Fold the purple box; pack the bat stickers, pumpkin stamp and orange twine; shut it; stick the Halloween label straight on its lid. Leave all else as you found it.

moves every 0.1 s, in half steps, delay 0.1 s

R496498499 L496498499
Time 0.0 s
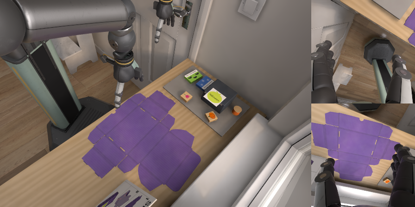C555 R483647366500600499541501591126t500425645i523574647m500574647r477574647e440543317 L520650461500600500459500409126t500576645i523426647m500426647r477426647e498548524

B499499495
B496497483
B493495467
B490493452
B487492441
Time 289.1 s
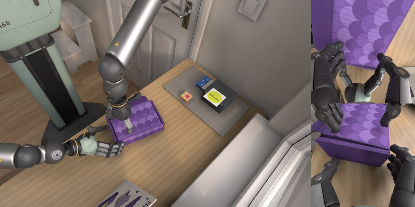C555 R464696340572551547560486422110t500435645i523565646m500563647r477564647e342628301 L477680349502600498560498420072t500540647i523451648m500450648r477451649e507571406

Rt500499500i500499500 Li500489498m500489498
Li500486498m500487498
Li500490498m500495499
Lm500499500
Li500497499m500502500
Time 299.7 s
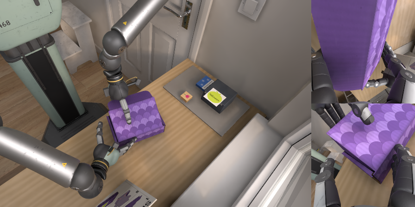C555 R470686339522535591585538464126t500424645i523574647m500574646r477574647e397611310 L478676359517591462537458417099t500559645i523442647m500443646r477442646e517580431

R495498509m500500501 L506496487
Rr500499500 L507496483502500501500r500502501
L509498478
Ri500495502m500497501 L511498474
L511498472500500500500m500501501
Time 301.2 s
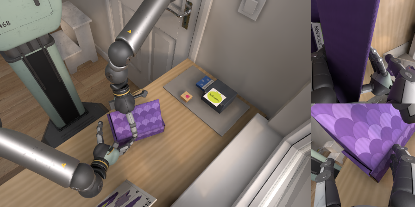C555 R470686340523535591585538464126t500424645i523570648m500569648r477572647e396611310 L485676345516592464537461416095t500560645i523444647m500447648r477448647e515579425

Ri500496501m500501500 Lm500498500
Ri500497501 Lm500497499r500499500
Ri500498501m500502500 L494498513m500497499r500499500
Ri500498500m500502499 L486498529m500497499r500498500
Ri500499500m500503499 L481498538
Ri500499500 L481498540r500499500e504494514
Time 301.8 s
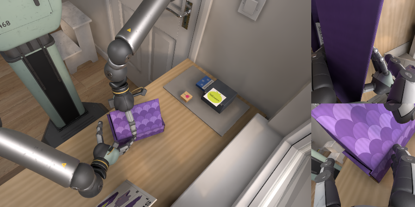C555 R470686340522534591585539465126t500425645i523571648m500571648r477574647e396611310 L484676348516592464537460416097t500559645i523443647m500444647r477444647e516580426

Ri500500501m500502499 L481496540
Ri500501500 L478494541
L478494543r500499499
L479490546502500501500
L479480544508500502500
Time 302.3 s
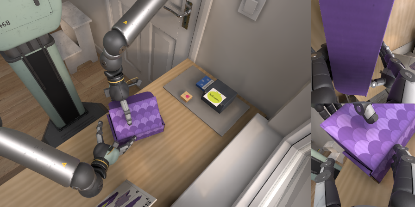C555 R470686340522534591585538465126t500425645i523572648m500574647r477574647e396611310 L478675359516592463537460416098t500559645i523443647m500443647r477443647e517579431

Ri500501500 L479470539513500504500
Ri500501499 L485464527520500509500
L492460512528500511500
L500460500532500512500
Ri500501500 L503462490533500515500e482450458
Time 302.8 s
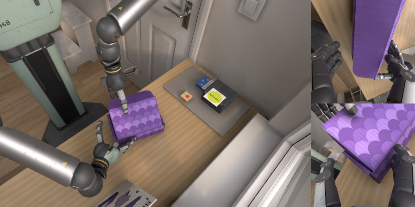C555 R470686340522534591585538465126t500424645i523573647m500574647r477574647e396611310 L475667368510597477539475411098t500559645i523443647m500443647r477442646e517571431

L507472477533500515500e477452446
L511482468531500514500e470460436
L508490475520500509500e478474453
hold
hold
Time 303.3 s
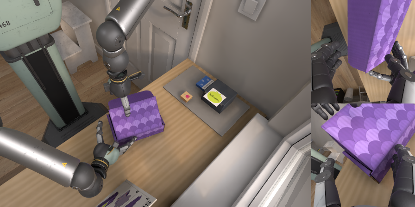C555 R470686340522534591585538465126t500424645i523574647m500574647r477574647e396611310 L477661363498600504540505409098t500559645i523443647m500443646r477442646e511560418

hold
hold
hold
L504502487500498500500
L508506475
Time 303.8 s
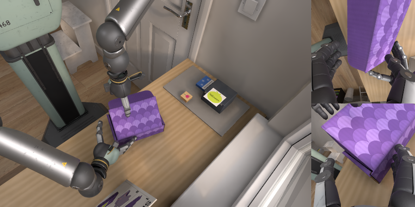C555 R470686340522534591585538465126t500424645i523574647m500574647r477574647e396611310 L477661363498600504540505409098t500559645i523443647m500443646r477442646e511560418

R497498501 L507510477
L504514487
L501518498
L496522505498500499500
L496522505496500499500
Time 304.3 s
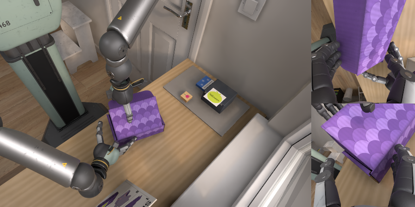C555 R470686340522534591585538465126t500424645i523574647m500574647r477574647e397611310 L479665358498600505541505409098t500559645i523443647m500443646r477442646e510563415

L497522503494500498500
L497520503494500498500
L497520501495500496500
L499516497495500496500
L502514494492500498500r500501501
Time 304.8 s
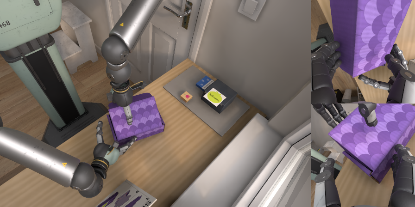C555 R470686340522534591585538465126t500424645i523574647m500574647r477574647e397611310 L478671359500600501541501409099t500559645i523442647m500442646r477442646e511567416

L503510490490500497500
L503506490493500496500r500502501
Ri500499500 L504502487493500496500
L505500485492500498500i500501500
L507500485494498498500r500504500
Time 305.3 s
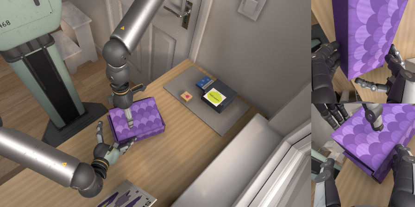C555 R470686340522534591585538465126t500424645i523575646m500574646r477574646e396611310 L480674356503600494541494409100t500559645i523442647m500441646r477440647e512568416

L507498485495500496500m500502501
Ri500498501 L503498490r500505500
Ri500497501m500498501 L499498496498500499500m500503501r500505501
Rr500499501
Ri500496501 Lr500506501
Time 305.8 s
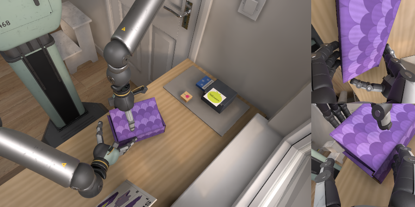C555 R470686340522535591585538465126t500424645i523576646m500575646r477575646e396611310 L481674353504600491541490409100t500559645i523442647m500441647r477441646e512569416

Li500502500
Ri500496502m500497501r500498501 L498500499498500499500
Ri500496502 L498504499496500499500i500501500m500503500r500506501
L498510499493500496500m500503500r500506501
L497514501493500496500m500503500r500506501e500502500
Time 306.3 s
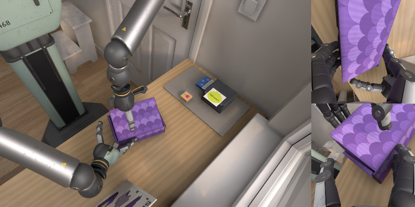C555 R470686340522535591585538465126t500424645i523575646m500575646r477575647e396611310 L481674353504599490541490409099t500559645i523443647m500442647r477441646e512569417

Ri500496502r500498500 L497514501494500498500r500506501e500506500
Rm500497501 L497512501494500498500r500506501
Rm500497502 L497512503492500498500
Ri500495502 L496510505i500499500
L496508507495500496500r500506501
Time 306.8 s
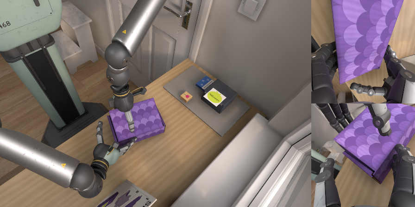C555 R470686339523535591585538464126t500424645i523575647m500574646r477574646e396611310 L481678354506599485541484410099t500559645i523443647m500443646r477442647e513571418

L496508507495500496500r500506501
Rm500497501 L496508507494498498500
hold
Rr500499501 L497502501
Ri500495501
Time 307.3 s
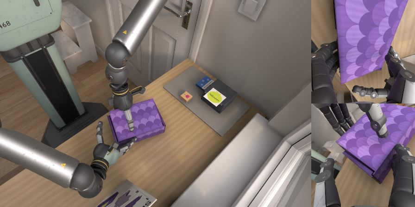C555 R470686339523535591585538464126t500424645i523574647m500574647r477574646e396611310 L480680355508598481541480411098t500559645i523442647m500444647r477444647e513573420

Rm500497500 L498502499499500497500m500500501
Lr500504501
L497502501
L496498507m500499500
L493490515t500499500i500501500m500499500
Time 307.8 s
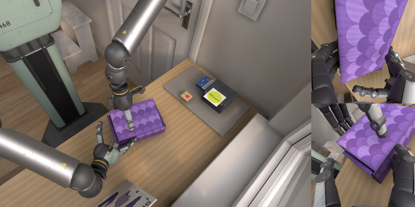C555 R470686339523535591585538464126t500424645i523574646m500573646r477574647e396611310 L480680355508598482541480411097t500559645i523442647m500444647r477444647e513572419

Ri500496502m500498501 L494474517r500504500
L497460516t500498500i500502500m500501500r500501500
Ri500498501m500501500r500500499 L501448511t500497501m500500499
L508444501t500492501i500504501m500503500r500501500
Ri500500501r500501499 L521462486t500486501i500507501m500506501r500505501
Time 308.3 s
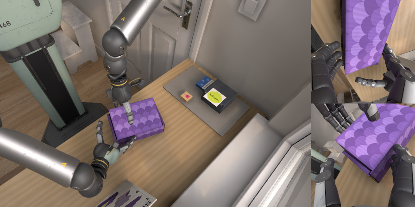C555 R470686340522534591585538465126t500424645i523571648m500572647r477572647e396611310 L480670359509598481541479411096t500557645i523444647m500444647r477445647e514568424

Ri500501500m500501500 L530484472t500501500i500501500m500501500r500499500
Rm500501500r500501500 L525504475t500497500i500502500m500503500r500502500
Ri500501499 L513516487t500506499i500498499m500498499r500498499e497506489
Ri500502499 L504524499t500504499
L499526504
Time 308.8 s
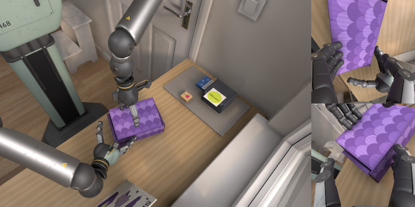C555 R470686340522534591585538465126t500425645i523572648m500574647r477574646e396611310 L486669353508598481541479411088t500553646i523447647m500447647r477447647e514566424

L498528508i500498500
L498526506r500499500
L498522506i500498500
L496520505
L496518505
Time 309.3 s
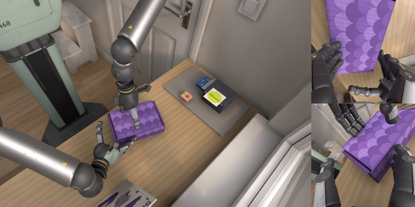C555 R470686340522534591585538465126t500425645i523573647m500574647r477574646e396611310 L486676355508598481541479411093t500556645i523446647m500445646r477446647e514570423

L496516505
L497514503
L497510501
L497506501i500501500
Li500501500
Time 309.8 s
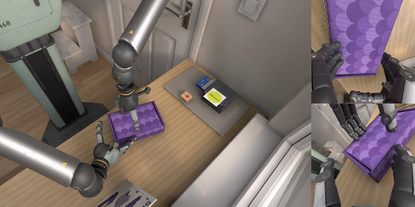C555 R470686340522534591585538465126t500425645i523573647m500574647r477574646e396611310 L486680355508598481541480411093t500556645i523445646m500445646r477446647e515573423

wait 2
R496486492 L498486499t500503500i500498500m500498500r500496500
R497474484497502501500 L501472498500500500500t500502500i500499500
R493456489494504506500 L506460500502496501500t500505500i500496500m500495500r500495500
R485442499491506510500 L510458508506490502500t500501500i500499500m500499500r500499500
R482436503490506511500 L513458513509486505500t500504500i500496500m500496500r500497500
